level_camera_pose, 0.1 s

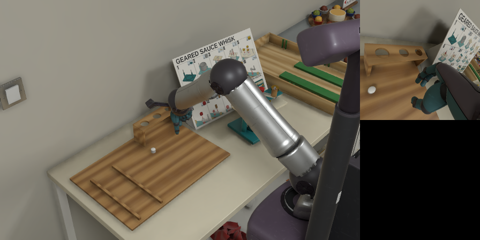R -24 1137 1409, 0 100 0, 5 0 100, 32, tips 15 23 124, 24 70 125, 6 71 125, -10 40 66, -21 39 60. Base. Camera 1248, -1 62 79, 100 1 0
R494784602500600500505500600032t500500500i500500500m500500500r500500500l500500500 B500500500

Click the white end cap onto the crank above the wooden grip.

R480790598500600500512500599032i500501500r500500499
